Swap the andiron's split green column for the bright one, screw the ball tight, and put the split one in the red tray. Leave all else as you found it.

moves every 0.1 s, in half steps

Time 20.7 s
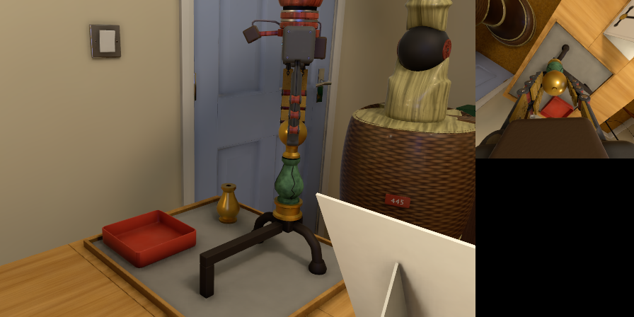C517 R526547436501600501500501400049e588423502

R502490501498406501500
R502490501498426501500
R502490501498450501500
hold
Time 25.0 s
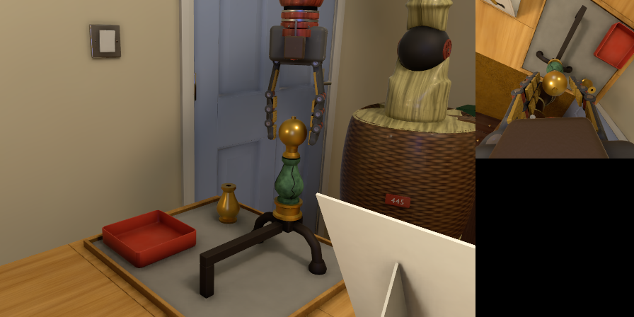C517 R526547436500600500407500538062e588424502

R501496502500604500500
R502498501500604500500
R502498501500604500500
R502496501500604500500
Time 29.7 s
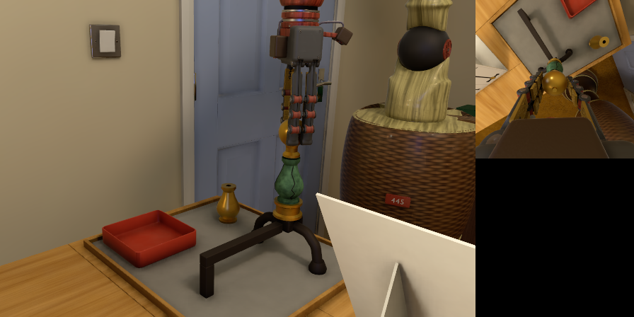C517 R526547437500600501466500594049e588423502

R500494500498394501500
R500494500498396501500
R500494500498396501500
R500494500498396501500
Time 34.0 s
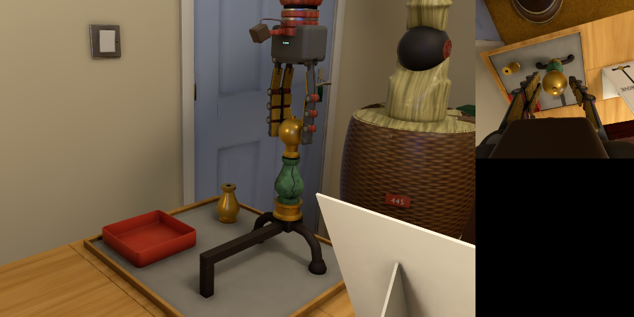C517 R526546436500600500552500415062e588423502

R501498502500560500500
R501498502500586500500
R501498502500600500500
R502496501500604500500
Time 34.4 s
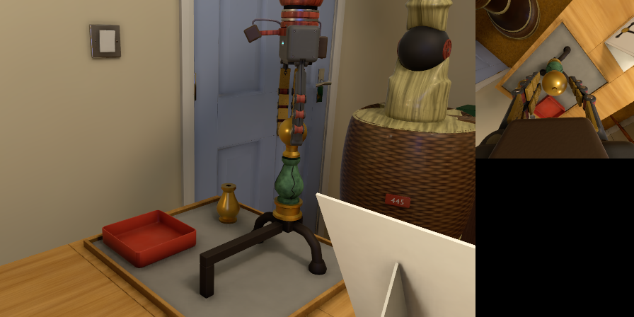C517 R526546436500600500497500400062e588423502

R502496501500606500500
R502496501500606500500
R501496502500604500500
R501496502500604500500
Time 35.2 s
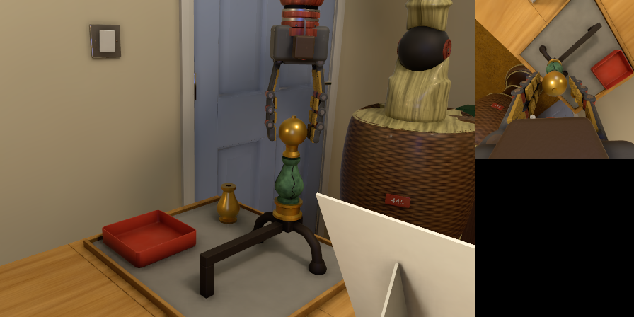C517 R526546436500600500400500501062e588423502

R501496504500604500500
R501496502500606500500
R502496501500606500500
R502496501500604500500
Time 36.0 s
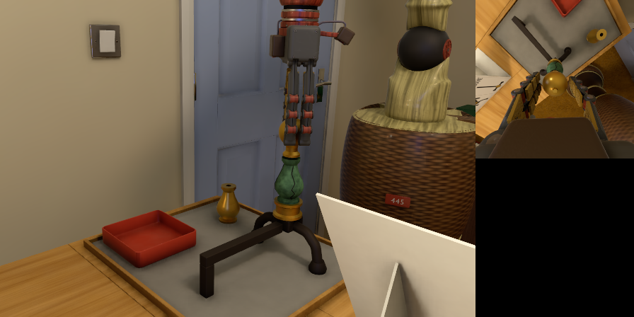C517 R526546436500600500490500600062e588423502

R502496501498604501500
R503496503498604501500
R503496503500606500500
R501496502500606500500
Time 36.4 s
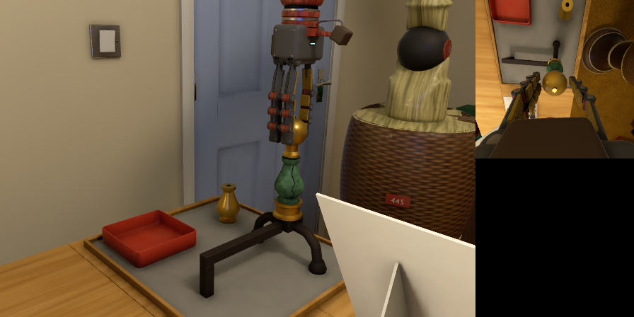C517 R526546437500600500570500571062e588423502

R500498500500604500500
R501498502500604500500
R502496501498604501500
R503496503498604501500
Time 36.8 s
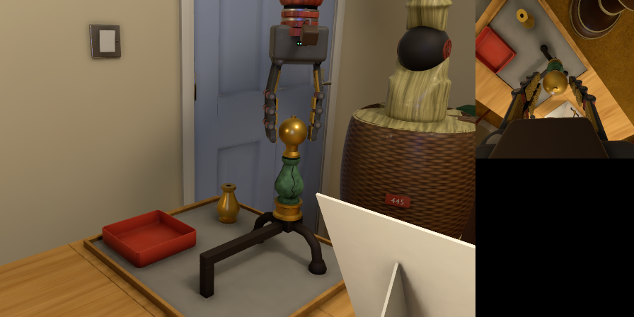C517 R526546436500600500600500501062e588423502

R503496503500590500500
R501498502500570500500
R500498500500544500500
hold
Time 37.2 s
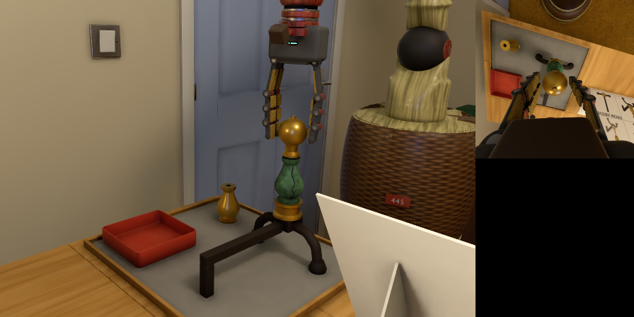C517 R526546436500600500587500450062e588423502

R502496501
hold
R502496501500500500476
hold
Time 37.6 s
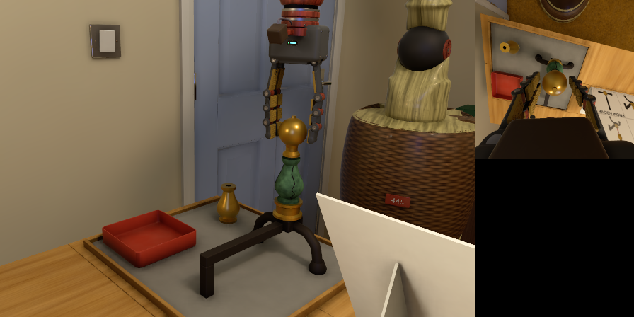C517 R526546436500600500586500449062e588423502

hold
hold
hold
hold
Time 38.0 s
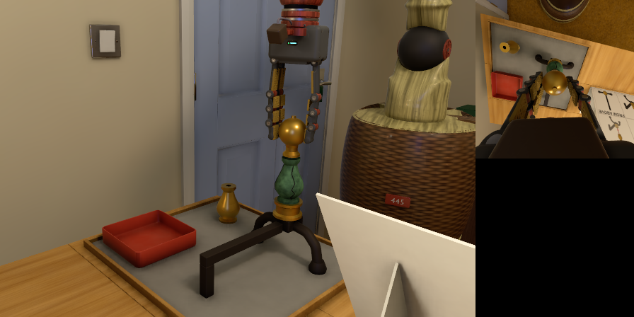C517 R526546436500600501586500449050e588423502

hold
hold
hold
R503498503498486501500
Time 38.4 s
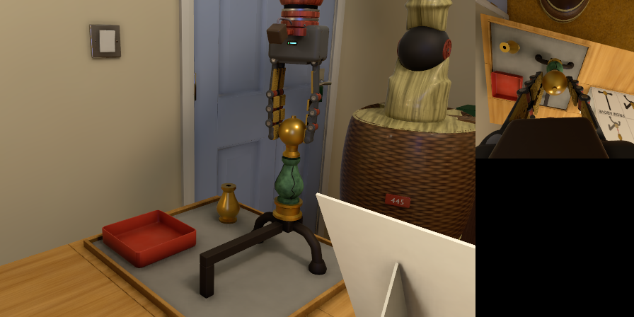C517 R526546436500600500587500450049e588423502

R503498503498466501500
R503498503500438500500
R501498504500414500500
R501498504500400500500
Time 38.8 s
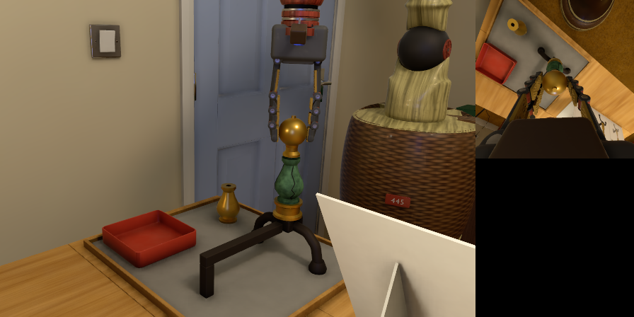C517 R526546436500600500599500489049e588422502

R501498504500394500500
R501498502500394500500
R501498502501396502500
R501498502501396502500
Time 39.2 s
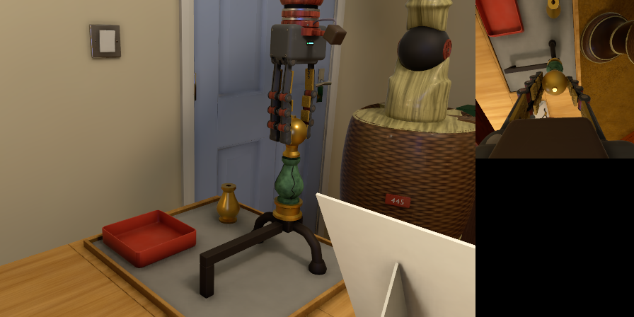C517 R526546436500600500572500569049e588422502

R501498502501394502500
R501498502500394500500
R499498502500396500500
R499498502500396500500
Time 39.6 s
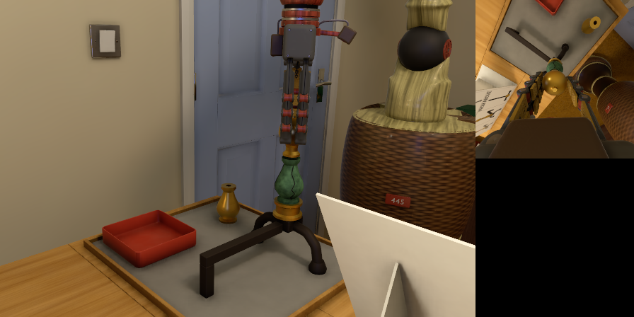C517 R526546436500600500503500600049e588422502

R499496502501394502500
R500496500501394502500
R500496500500396500500
R500496500500396500500
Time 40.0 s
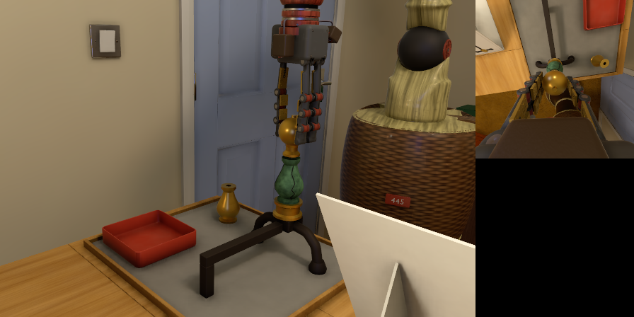C517 R526546437500600500439500579049e588422502

R500496500500396500500
R500494500500396500500
R500494500498394501500
R500494500498394501500
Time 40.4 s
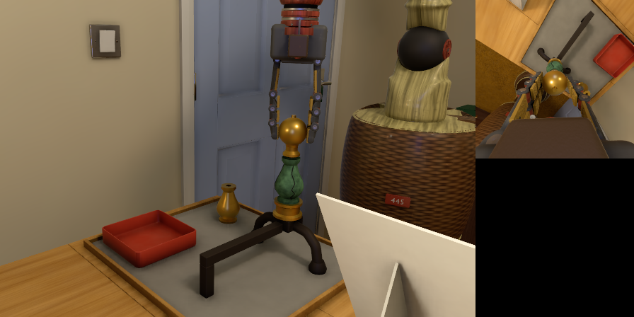C517 R526546437500600500400500504049e588422502

R500494500498396501500
R502494499500396500500
R502492499501394502500
R502492499500394500500
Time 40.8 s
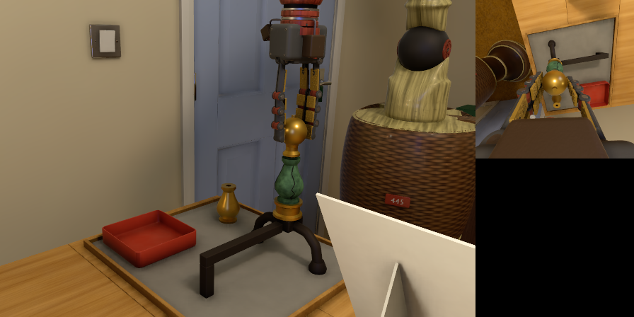C517 R526546437500600501426501433049e588422502

R502492499498396501500
R502492499498396501500
R502492499498396501500
R502492501498396501500
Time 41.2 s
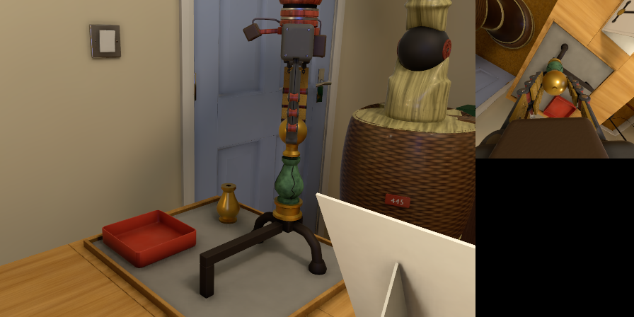C517 R526546436501600500494500400049e588422502

R502492501498396501500
R502492501498408501500
R502492501498428501500
R502492501498456501500
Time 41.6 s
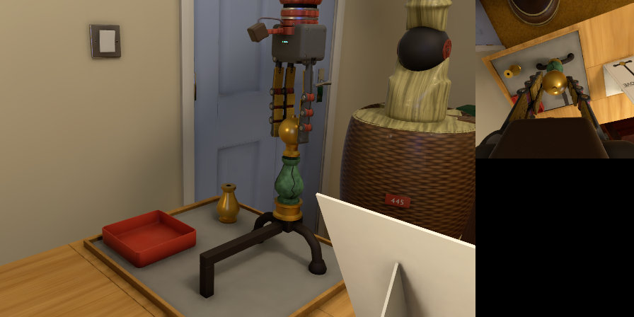C517 R526546436500600501549500413049e588422502

R502492501498482501500
hold
hold
R502496501500500500500
hold
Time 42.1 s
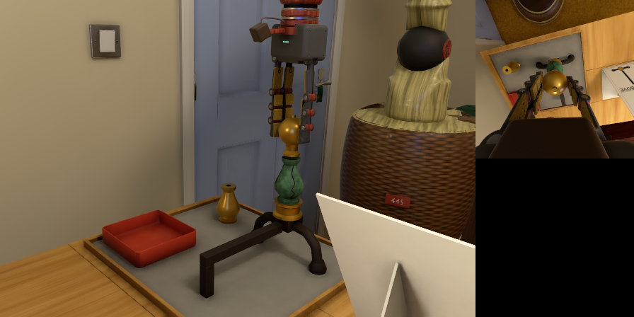C517 R526546436500600501556500417049e588422502

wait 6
R502496501500500500513
hold
R502494501
R502494501498500501500
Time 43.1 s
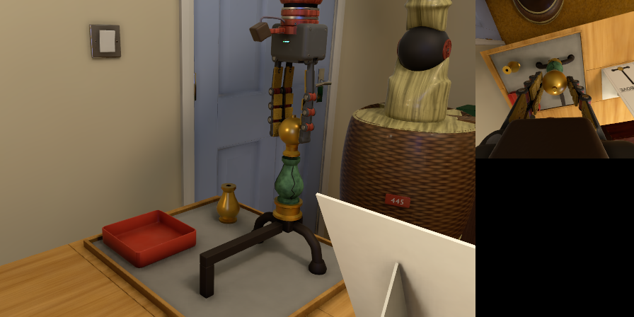C517 R526545436500600500556500417055e588422502

hold
hold
hold
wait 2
R501498504
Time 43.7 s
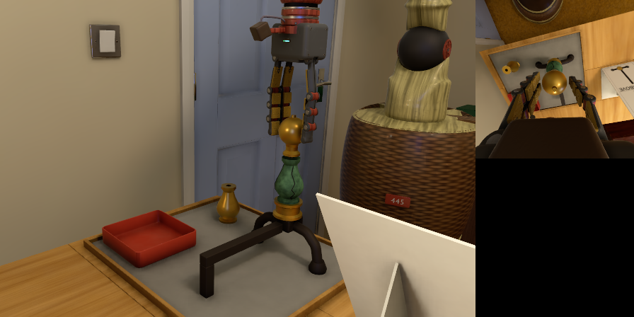C517 R526546436500600500556500417062e588422502

R503500503
R502500501500516500500
R502498501500538500500
R501496502500564500500
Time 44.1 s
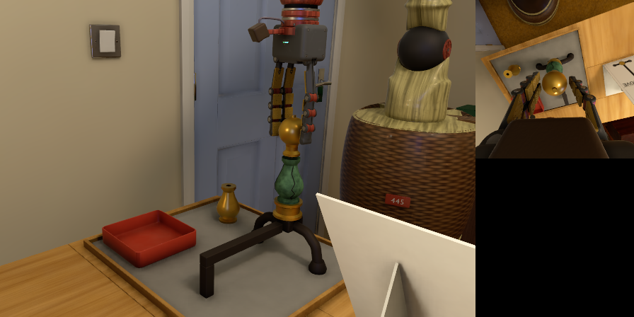C517 R526546436500600500544500410062e588422502

R501496502500588500500
R501496502500602500500
R502498501500604500500
R502498501500604500500
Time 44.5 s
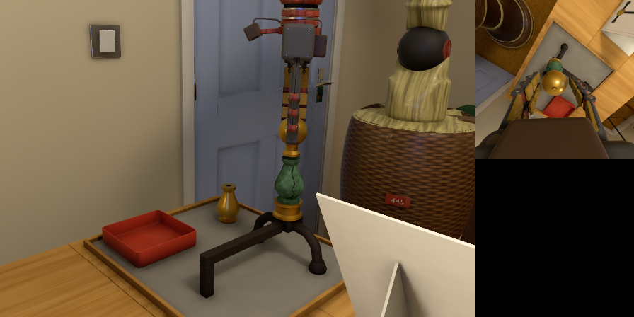C517 R526546436500600500485500401062e588422502

R502496501500604500500
R501496502500606500500
R501496502500606500500
R501498502500604500500
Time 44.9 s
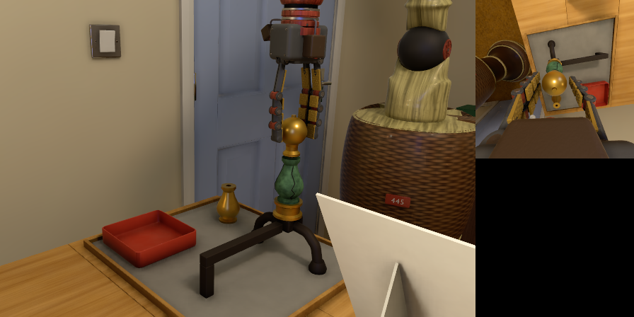C517 R526546436500600500414500448062e588422502

R502496501500604500500
R503496503500604500500
R503496503498604501500
R501498502498604501500
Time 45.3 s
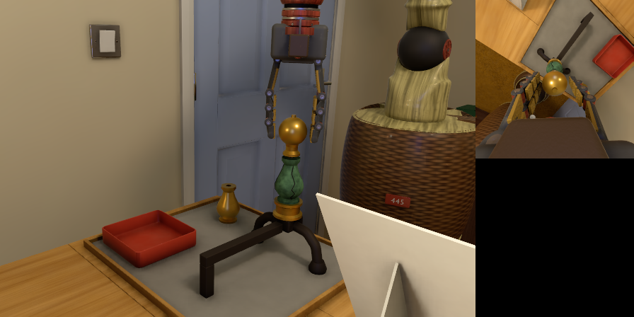C517 R526546436500600500401500513062e588422502

R501498502499604498500
R501498502499604498500
R501496502500606500500
R502496501500606500500
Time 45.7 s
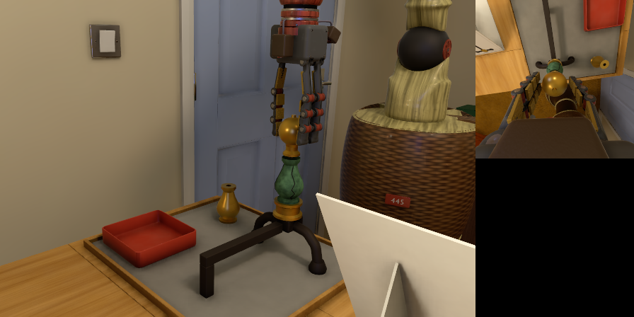C517 R526546436500600500447500585062e588422502

R502496501500604500500
R503496503500604500500
R502496501500604500500
R502496501500604500500
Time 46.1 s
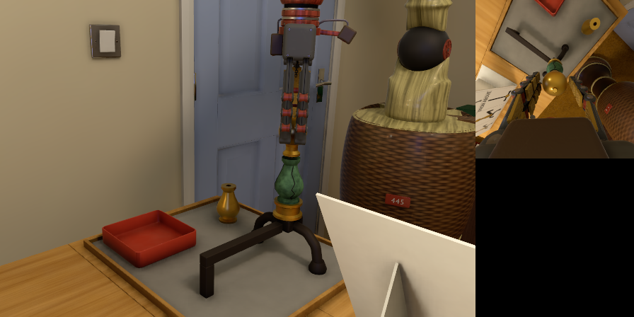C517 R526546436500600500521500598062e588422502

R501498502500604500500
R501498502498604501500
R502496501498604501500
R503496503500606500500
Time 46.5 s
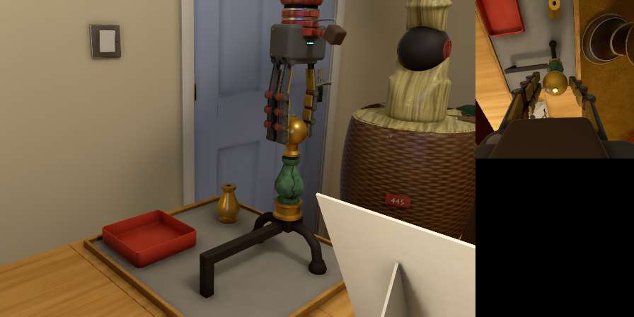C517 R526546436500600500584500555062e588422502

R502496501500606500500
R501498502500604500500
R501496502498602501500
R501496502498588501500
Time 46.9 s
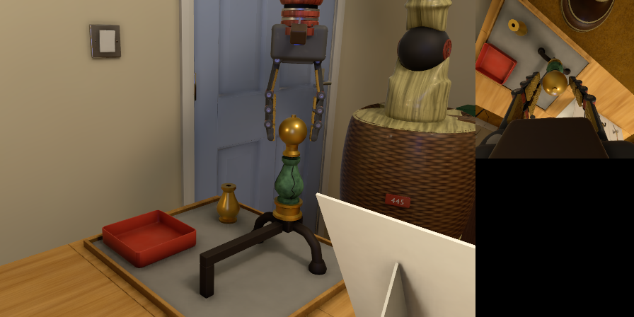C517 R526546436500600501599500490062e588422502

R502496501500568500500
R502498501500540500500
R502498501500516500500
hold
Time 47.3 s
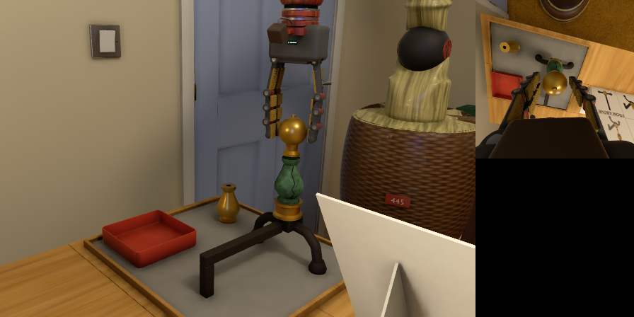C517 R526546436500600500586500449062e588422502

R501496502
R501496502500500500476
hold
hold
hold
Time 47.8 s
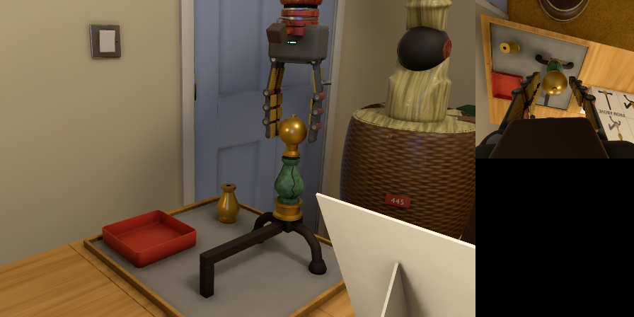C517 R526546436500600500586500449060e587422502

hold
hold
hold
hold
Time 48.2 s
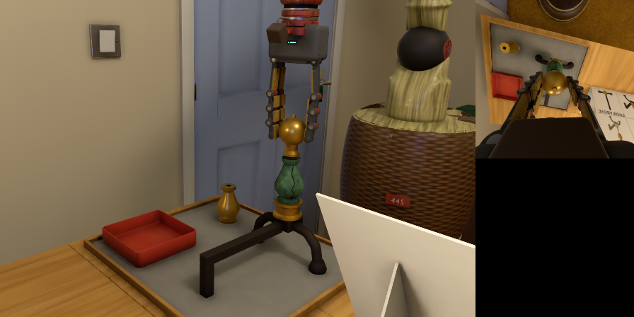C517 R526546436500600500586500449049e587422502

R502496501500498500500
R502496501500484500500
R501496502498466501500
R501496502500440500500
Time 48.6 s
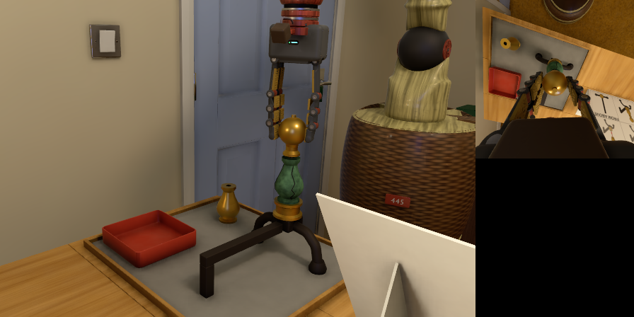C517 R526546436500600500590500456049e588422502

R501496502500416500500
R501496502500404500500
R501496502500402500500
R501496502500402500500
